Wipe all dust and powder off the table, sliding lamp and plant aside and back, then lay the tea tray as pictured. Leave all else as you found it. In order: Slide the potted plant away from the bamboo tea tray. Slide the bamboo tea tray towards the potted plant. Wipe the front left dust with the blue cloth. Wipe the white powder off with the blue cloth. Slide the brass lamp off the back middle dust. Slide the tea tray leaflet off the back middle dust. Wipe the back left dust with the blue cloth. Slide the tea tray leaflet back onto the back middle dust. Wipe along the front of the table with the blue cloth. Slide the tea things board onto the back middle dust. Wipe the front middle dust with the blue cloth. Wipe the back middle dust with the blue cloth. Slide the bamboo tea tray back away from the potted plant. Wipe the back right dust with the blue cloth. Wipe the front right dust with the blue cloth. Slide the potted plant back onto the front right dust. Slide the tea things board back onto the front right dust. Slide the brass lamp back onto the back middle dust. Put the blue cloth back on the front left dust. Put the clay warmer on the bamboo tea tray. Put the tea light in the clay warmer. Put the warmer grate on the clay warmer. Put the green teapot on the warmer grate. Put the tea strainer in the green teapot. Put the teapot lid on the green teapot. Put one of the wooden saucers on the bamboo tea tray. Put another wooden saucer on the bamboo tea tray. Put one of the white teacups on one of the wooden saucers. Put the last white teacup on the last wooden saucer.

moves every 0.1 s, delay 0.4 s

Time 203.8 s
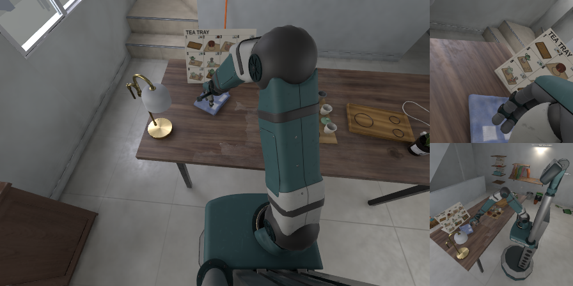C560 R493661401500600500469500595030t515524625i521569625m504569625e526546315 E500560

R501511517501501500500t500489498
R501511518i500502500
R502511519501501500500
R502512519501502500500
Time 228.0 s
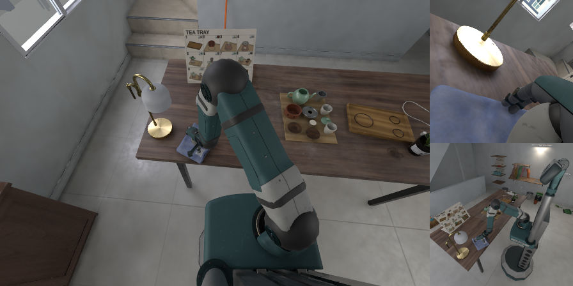C560 R473701370495600508448491585096t517490624i521606624m504606626e505566325 E500560

R505517500
R517510498500503500500
R533504497499506500500i500499501
R548503496499510500500i500498501
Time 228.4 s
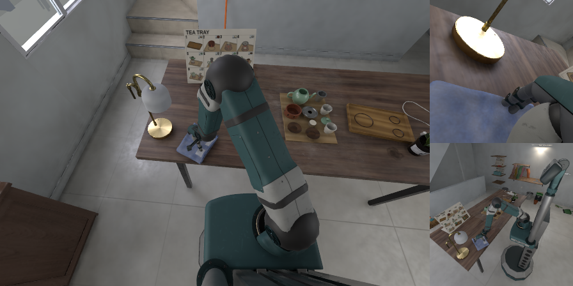C560 R475702371501600497449503586096t516489623i521606624m504606626e507565325 E500560

R556504495499512500500t499499500i500497501m499497501
R561504494499513499500
R562503494498513499500m499496501
R562503495498514499500t499500500i500498501m498496501
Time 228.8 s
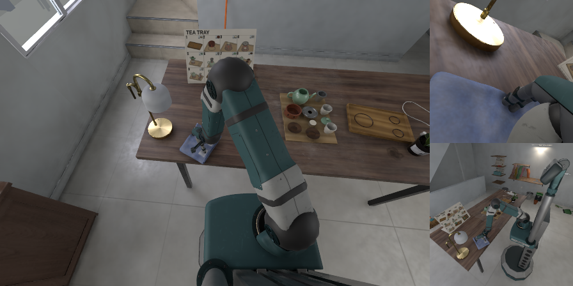C560 R482706371501600498453502588096t516488623i521608623m505609625e509568328 E500560

R563503495498515499500
R563503495498515499500i500498501
R563504494498516499500m498496501
R563504494498517499500
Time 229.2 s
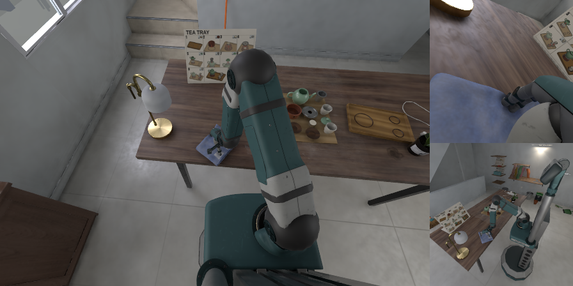C560 R507706368500600498472502596096t516488623i521606624m505607625e524565333 E500560

R564503494498517499500t499500500
R564503494498517499500
R562504497498516500500
R555504508498514500500i499499500
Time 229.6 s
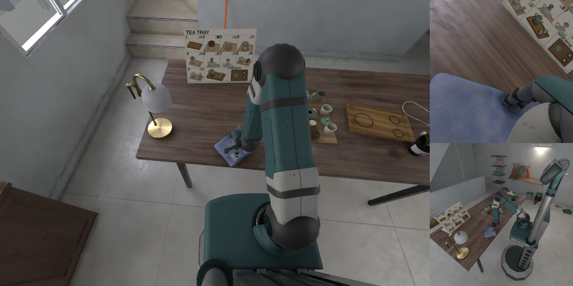C560 R531706367500600498493502600096t515488623i522606624m505607625e540565335 E500560

R545503522498510500500
R531504538
R519504551i500503499m498501500
R512504557499499500500t500501500i500506498m499503500
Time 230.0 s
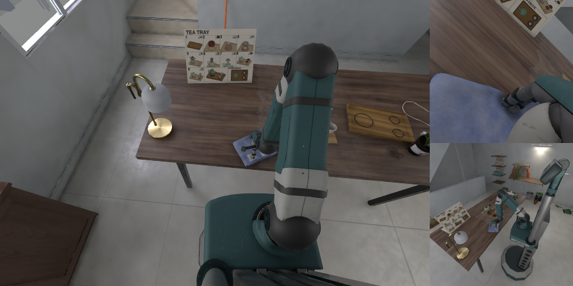C560 R552706365499600498514502599096t515487623i522605624m504606625e552565334 E500560

R509504558i501507498m500504500
R507504558498499500500t500502501i501507498m500505500
R506504558498499500500i501506498m500505500
R505503558499499500500
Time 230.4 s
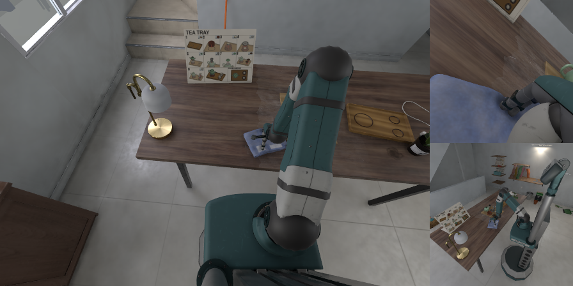C560 R566706383499600498522502597096t514487623i520601626m503602626e559568335 E500560

R505503559499499500500i501503499m501503501
R504504559499499500500m501502500
R504504558499499500500t501501500m501502500
R504504558499499500500i501501500
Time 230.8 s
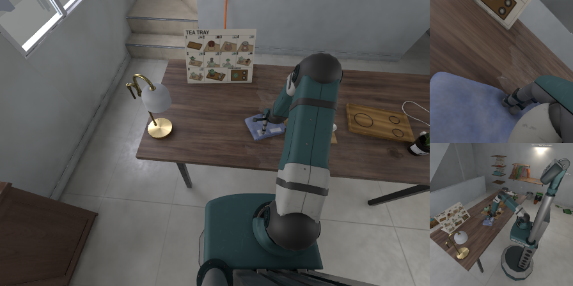C560 R569706407500600497520503598096t515488623i520607624m503606625e558576340 E500560

R504504556i501500500
R503504549
R502504536i501499500
R499504508m500501500
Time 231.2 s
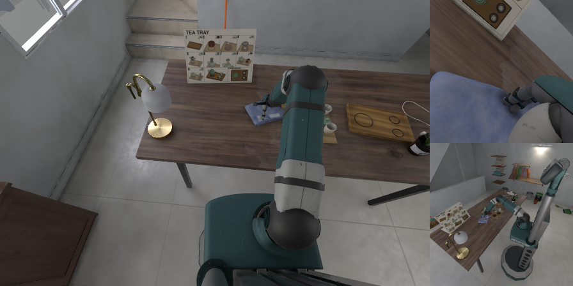C560 R571706431500600497519503598096t515488623i521608623m504607625e558591345 E500560

R497504482t500501500
R495504459t500502500
R494503446i500497501m500497501
R493503440
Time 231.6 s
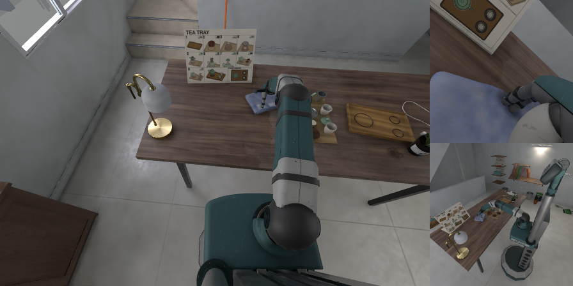C560 R573706449499600497518503598096t515488623i522607623m504607625e558604348 E500560

R493504440498501501500i500496502m500495502
R494504441t501502500i500496501
R494503440498501501500i500495501m500495501
R493503440498501501500i500494501m499494501
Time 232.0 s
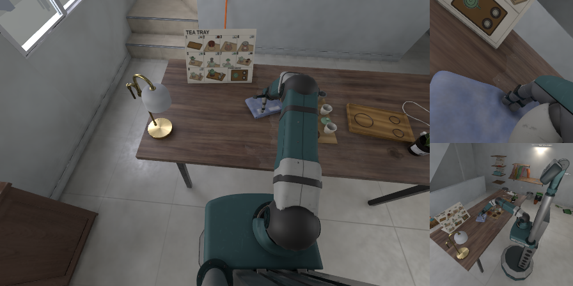C560 R571706432500600498518502598096t515491623i522608623m505610625e558586344 E500560

R493504440i499494502
R493504440497501501500t500500501i499494502m499495501
R494504440497502501500i499493502
R494504440i500492502
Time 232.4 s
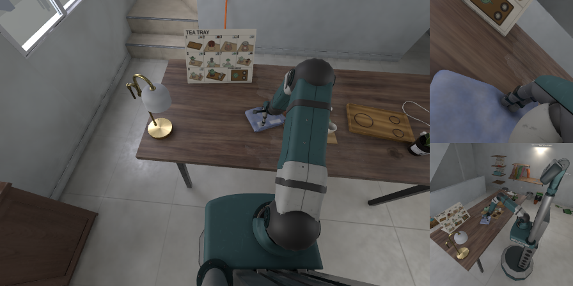C560 R569706408500600499520501598096t516493623i522605624m505608625e558574338 E500560

R494504442498501500500t500500499i500492502
R494504453498501500500i500492502
R496504467i500492502
R498504481497501501500t500500501
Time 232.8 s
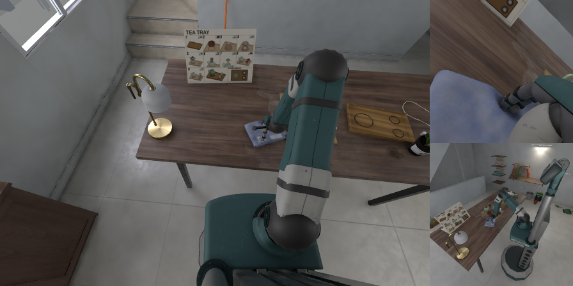C560 R566706384500600498522502597096t516493624i521602625m504606625e559567334 E500560

Rm500499500
Ri501493501
Rt500499499
Rt500499499m499500501
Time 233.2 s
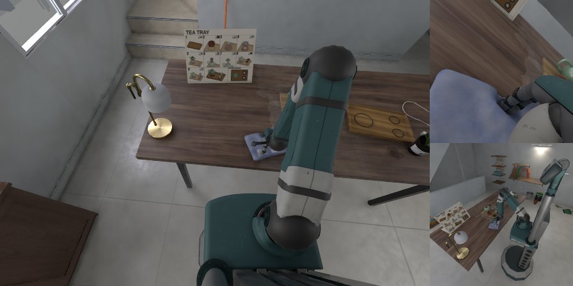C560 R564706367500600499523501597093t516493623i520599626m504605626e560565333 E500560

hold
hold
R499504498m499501500
hold
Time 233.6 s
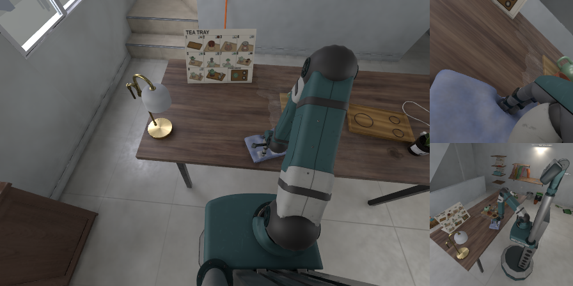C560 R564706366500600498524502597093t516493624i521598626m505604625e560565333 E500560

Ri500493502
Rm499502500
Ri500492501
Ri500493501
Ri500494501
Rm499502500
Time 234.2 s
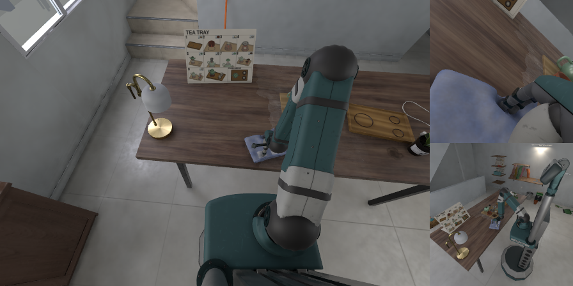C560 R564706366500600498524502597093t516493623i521597627m504605625e560565333 E500560

Ri501494501
R496504498m499502500
R485504499498496501500i501495501m499503500
R471504500498492500500
R457504501498488500500t501500500
R447504501498486500500
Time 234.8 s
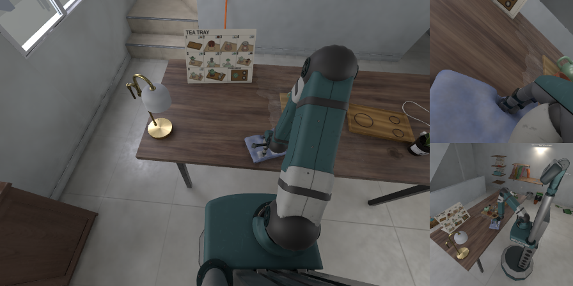C560 R564706366499600498524502597093t516493623i521597626m504606625e559565333 E500560

R443503501498485501500
R442503502498485501500
R441504502498485501500
R441504501498485501500m501502500
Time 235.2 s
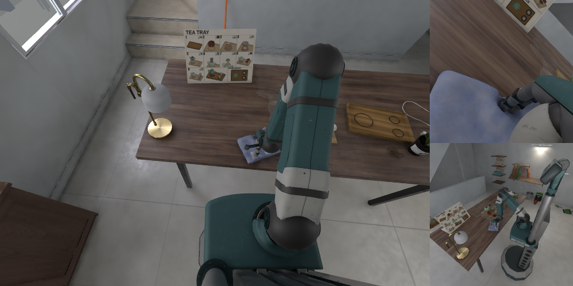C560 R549706367501600498509502600094t515492623i520598626m503606625e550565334 E500560

R441504501498485501500
R440504501498485500500t502500500i502496501
R440504500498486500500
R440504500498487501500
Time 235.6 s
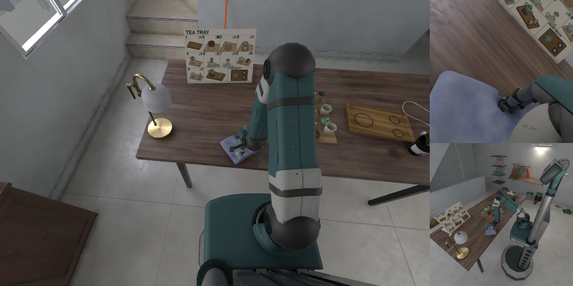C560 R527706368501600498488502599094t515492623i520597626m503606625e535565334 E500560

R441504499498487500500t501501500m501503499
R441504499498487500500t501500500i502497501
R441504499498488500500
R444503499499489500500t500501500i502497500
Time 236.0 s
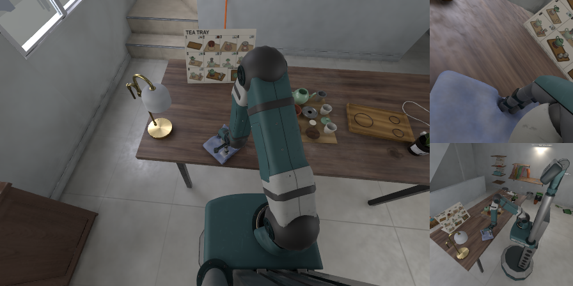C560 R505706370501600498469502595094t516492623i521597626m504606625e521565332 E500560

R455503498499491500500t500501500i502498500
R468504498498494500500i502499500
R482503498m499503500
hold
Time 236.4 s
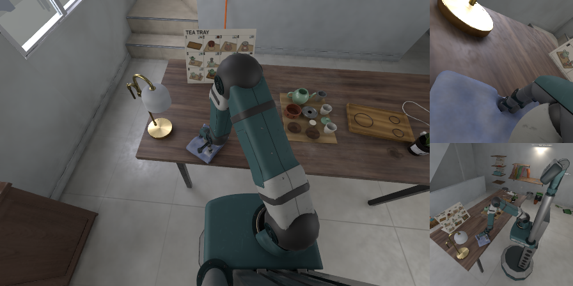C560 R483706371501600498453502588095t517492623i521597627m505607625e510567328 E500560

Ri501497501
Rm499502501
hold
hold
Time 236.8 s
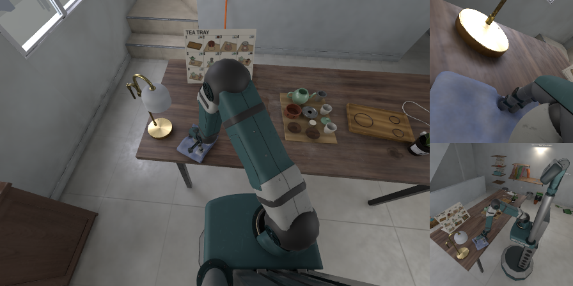C560 R476706371501600498449502586095t516492623i522598626m504607625e506568327 E500560

R498504498i501497500
Rt500500499m500502500
hold
Ri501497501
Ri500496501m500501499
Rt500501501
Ri500495501
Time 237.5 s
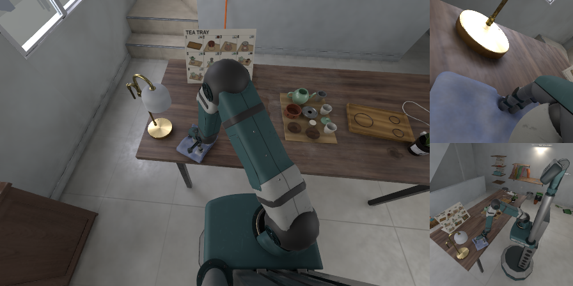C560 R475706371501600498449502586095t516492623i521598626m504607626e506568327 E500560

hold
Rt501501500i501495501
hold
Ri501494501
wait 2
Ri501494501
Rm501501501
R499497498i501493502
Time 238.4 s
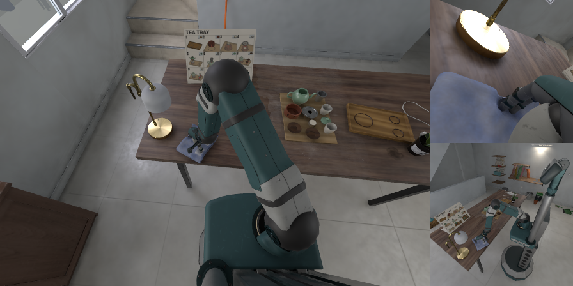C560 R475706371501600498449502586094t516492622i521597626m504606625e506568327 E500560

R499485498
R504475497500499498500t501500500
R515471495502497497500t500497501i500501500
R529475492504497496500t499496501i500512498m500499500
R541483490505496494500i500514497
R548488489506495492500i500511497
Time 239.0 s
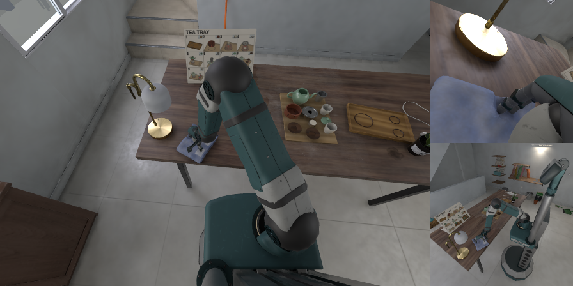C560 R476700370502600498449503586091t516492622i521591628m505607626e508563324 E500560

R551489488507496492500
R546491490506497493500
R535494493504498494500
R522497496502499496500
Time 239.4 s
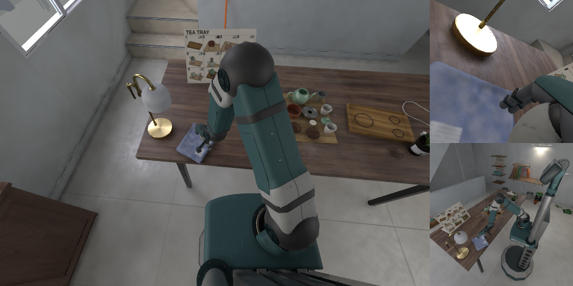C560 R492692366510599506444501583096t515488623i522604625m505606626e516554320 E500560

R511499498501499498500
hold
hold
hold
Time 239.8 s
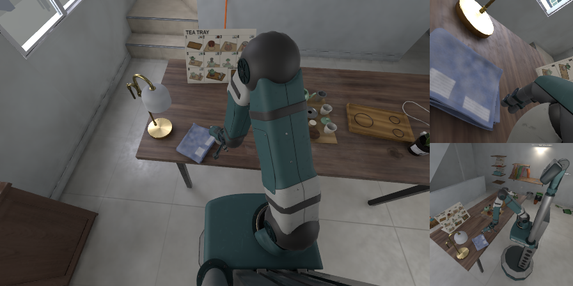C560 R506689363518598513441500581096t515488623i521605624m505606626e523550318 E500560

hold
R500500500500500500500
B499500497
B498500490
B497500481
B495500473
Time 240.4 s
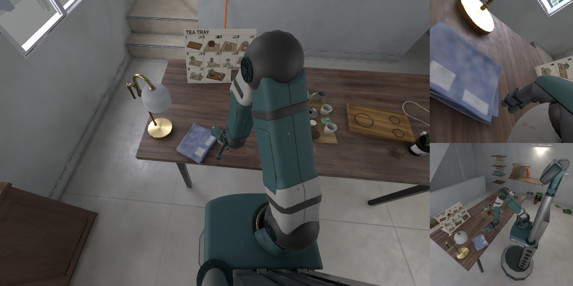C560 R507689363518597514441500581096t515488623i521605624m505606626e524550318 E500560

R501500501 B494500465
B492500458
B491500451
B490501444
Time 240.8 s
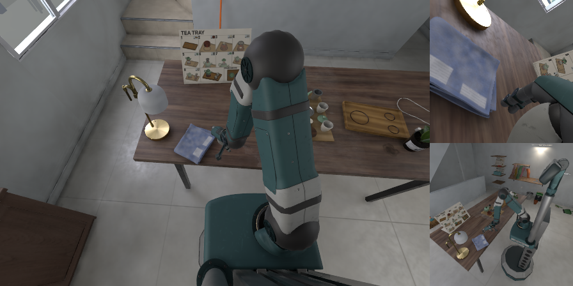C560 R507689363518597514441500581096t515488623i521605624m505606626e524550318 E500560

B489501438
R501500500 B488501434
B487501428
B486501423
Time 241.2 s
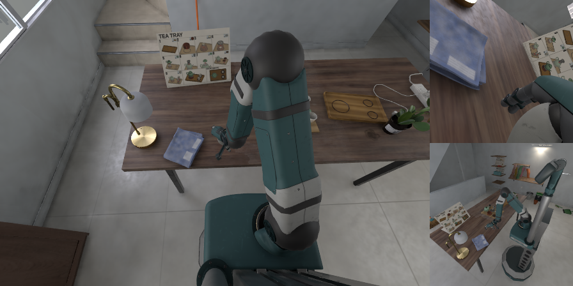C560 R508689363518597514441500581096t515488623i521605624m505606626e524550319 E500560

B485501419
B484501416
B484501414
B484501411
